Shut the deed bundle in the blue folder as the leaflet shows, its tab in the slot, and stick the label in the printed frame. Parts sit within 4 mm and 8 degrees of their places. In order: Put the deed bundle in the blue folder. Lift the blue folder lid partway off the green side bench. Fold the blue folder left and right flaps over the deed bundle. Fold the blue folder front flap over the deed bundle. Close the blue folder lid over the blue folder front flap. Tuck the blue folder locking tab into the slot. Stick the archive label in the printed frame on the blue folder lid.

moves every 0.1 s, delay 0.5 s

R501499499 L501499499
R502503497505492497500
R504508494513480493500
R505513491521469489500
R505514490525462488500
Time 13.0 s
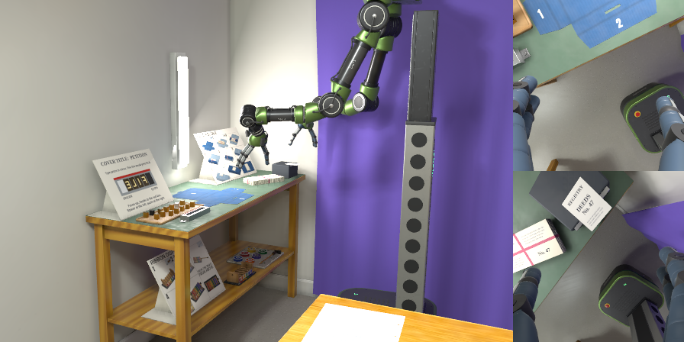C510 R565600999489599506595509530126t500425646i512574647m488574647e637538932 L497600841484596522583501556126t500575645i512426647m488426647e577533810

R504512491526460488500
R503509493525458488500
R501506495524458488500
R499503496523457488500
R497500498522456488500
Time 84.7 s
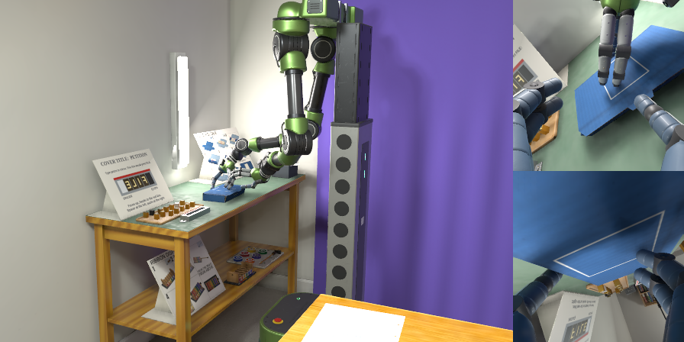C510 R457639895474574438578478441080t500451646i512549647m488548647e564569896 L479628877414531540550567555080t500550646i512452647m488452647e540567767

Ri500496500 L499513500
L496512501
L493509502
L491506504t500501500
Rt500500499 L490504504500500500500t500501500
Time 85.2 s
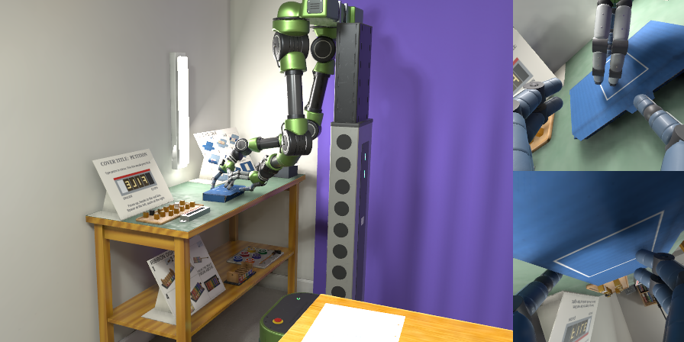C510 R457639895474574438577478441080t500451646i512548646m488548647e564569896 L477633878414531541550567555078t500548646i512452647m488452647e540567771

L490502504
L490501504
L494498503
Ri500496501 L497495501t500499500
L500492500t500498500
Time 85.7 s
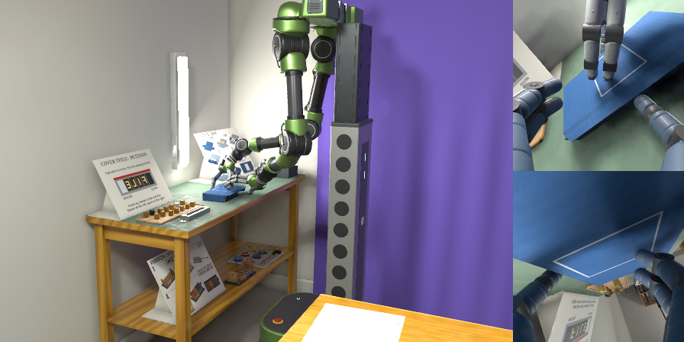C510 R457639895474574438578478441080t500451646i512548646m488548647e564569896 L474637879414531541550567555081t500550645i512452647m488452647e539568774

Rt500502501 L502492499t500497500
Ri500498501 L504498499t500495500
L508506498
Ri500497500 L516508494t500494501
L523502491
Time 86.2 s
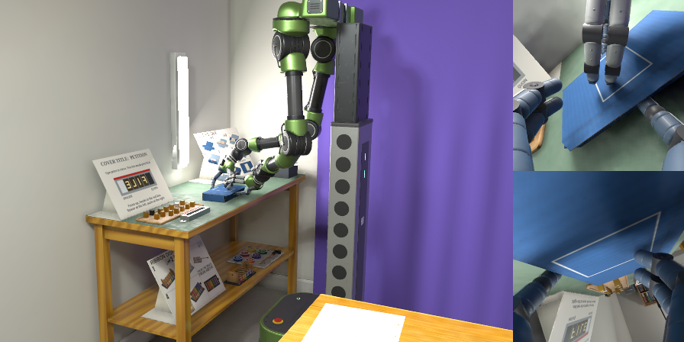C510 R457639895474574438578478441081t500450645i512547647m488548647e564569896 L472636880414531541550567554083t500553645i512452647m488452647e539568776

L520487491
Ri500498500 L511474495t500499500
L498475500t500502500
Rt500502500 L489484504
L489494504
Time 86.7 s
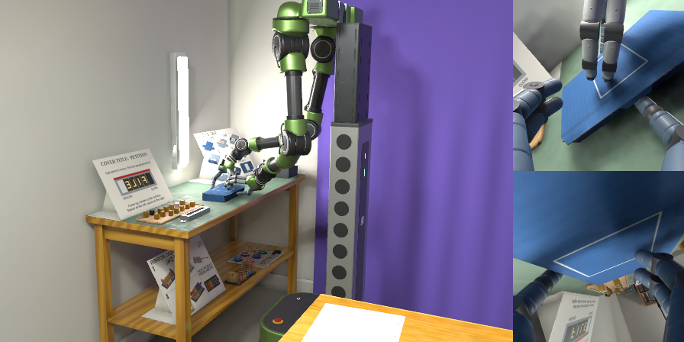C510 R457639895474574438578478441080t500451646i512547647m488548647e564569896 L477637878414531540550567555078t500548646i512452647m488452647e539568773

Ri500499500 L493498503
hold
hold
hold
R502501499 L501504500
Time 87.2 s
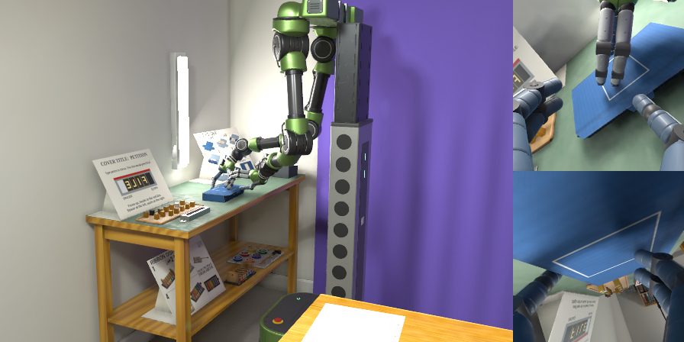C510 R457639895474574438578478441080t500451646i512547647m488548647e564569896 L476630878414531541550567555079t500548646i512452647m488452647e540567770

R503501499i500499500 L502508500
R504500498 L501511500
R505500498500500499500t500502499 L499510501
R504500498500501498500 L497509501
R504501498499502498500i500501500 L496507501t500503500
R503501498499502498500t500505500 L495505500t500505500
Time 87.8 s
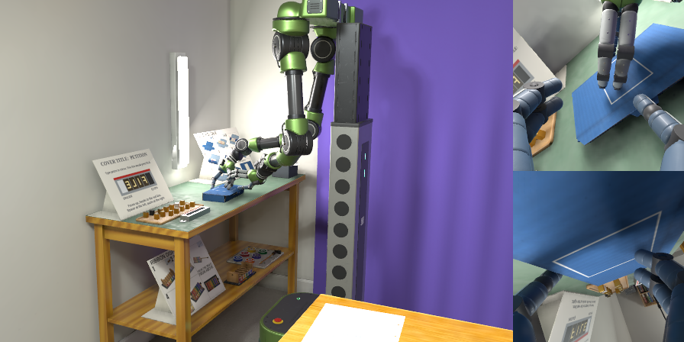C510 R457639895474574438578478441080t500451646i512547647m488548647e565569896 L476631879414531541550567555079t500548646i512452647m488452647e540567771

R503501498499502498500t500506500 L495502500
Rt500507501i500502500 L496501500499499501500t500506499
R503500499500502498500t500508501 L497499500
Rt500508501i500501500 L497499501t500505500
R504500498499502498500t500509501 L497499501t500505500
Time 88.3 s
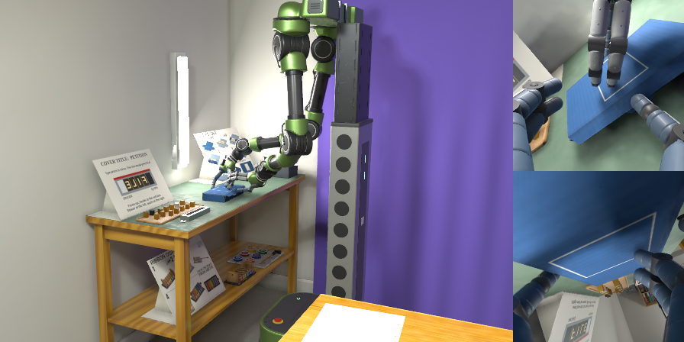C510 R457639894474574438576477440083t500447645i512547646m488548647e565569896 L475633879414531541551566555077t500546646i512452647m488452647e540568773

L496499502
Rt500510501 L495499502
R504501498t500511500 L495500502
Rt500511500 L494501502
R505501498t500511500 L494502502
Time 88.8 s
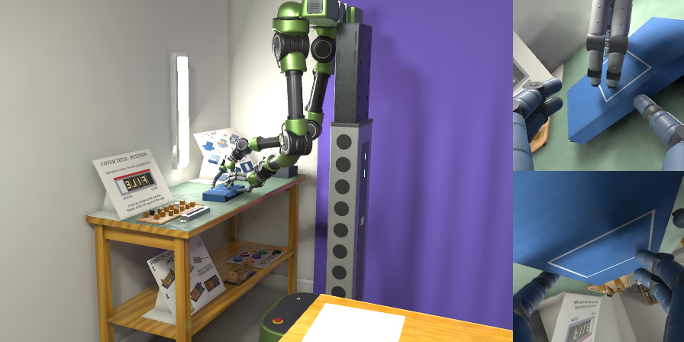C510 R457638894474575439575476439083t500448645i512548647m488548647e565569896 L475633879414531541550567555080t500549645i512452647m488452647e540568773

Rt500510500 L494502503t500499501
R504501498t500511500 L494502503t500498501
R505501498 L493502503t500497501
Lt500497501
Rt500512500 Lt500497501
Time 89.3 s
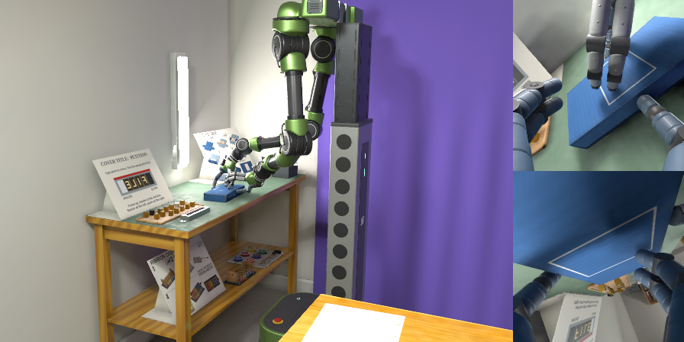C510 R458639894474574438575475438081t500450645i512548647m488548647e566569896 L473634880414532541551567554083t500553645i512452647m488452647e540568774

Rt500513500 Lt500496502
hold
Rt500514500
R504502498 L493500502t500496501
R503502499500499499500t500515500 L497500501500497503500t500496501
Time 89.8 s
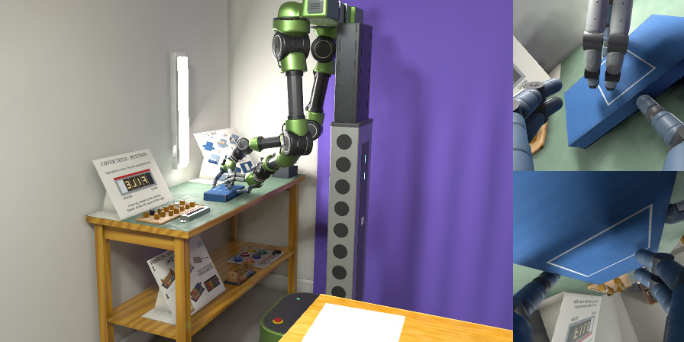C510 R458638894474574439575475438082t500449645i512548647m488548647e566569896 L473634880415533542552566554082t500552645i512452647m488452647e540568774

R502502500500497499500 L501500501500496503500
R500502501500496500500t500516500 L505500500t500496501
R500501501500496500500 L507499498500497501500
R501501501 L507497498496501496500t500497500
R502500500500499500500t500508500 L506494499491505490500
Rt500504500 L503492502486511485500t500499499
